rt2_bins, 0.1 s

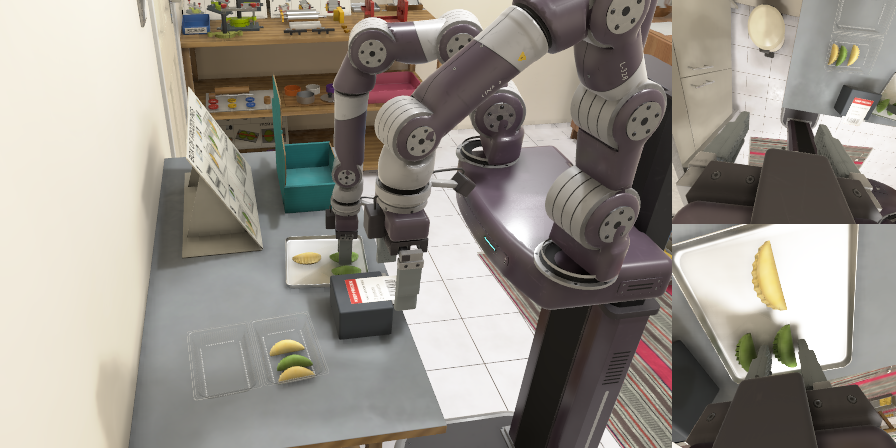R 348 -252 25, 1 0 -100, -13 -99 0, 39. L 376 248 354, 0 0 -100, 0 -100 0, 94. Base. Camera 579 893 888, -15 -82 -56, -99 17 1

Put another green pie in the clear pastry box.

0 128 128 126 128 128 128 148 128 128 128 128 128 128 0 128 128 128
